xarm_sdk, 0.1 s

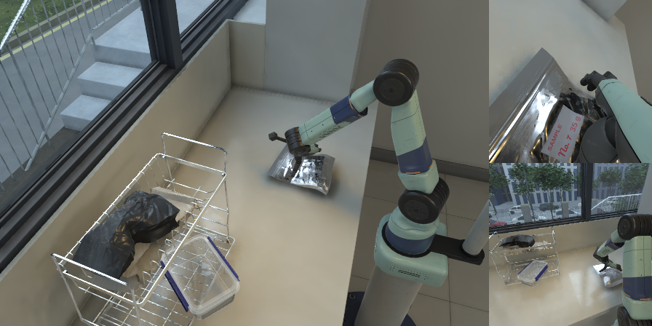R 430 -198 829, 0 0 -100, -16 -99 0, 96, tips 15 -36 106, 21 130 107, 4 131 108, -13 131 105, -30 124 85. Camera 258 963 1892, 24 -70 -67, -95 -32 -1
arm.set_servo_cartesian([429.5, -198.3, 829.5, 180.0, 0.0, -9.3])
arm.set_gripper_position(850)
arm.move_thumb(15.0, -36.3, 105.9)
arm.move_index(20.9, 130.0, 107.1)
arm.move_middle(4.1, 130.6, 107.9)
arm.move_ring(-12.5, 130.9, 104.6)
arm.move_little(-30.3, 124.0, 84.7)

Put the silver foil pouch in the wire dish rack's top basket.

arm.set_servo_cartesian([429.5, -198.3, 819.5, 179.9, -0.1, -9.3])
arm.move_thumb(15.0, -36.4, 105.8)
arm.move_index(21.1, 130.2, 107.2)
arm.move_middle(4.0, 130.8, 108.0)
arm.move_ring(-12.5, 131.0, 104.5)
arm.move_little(-30.4, 125.6, 83.4)
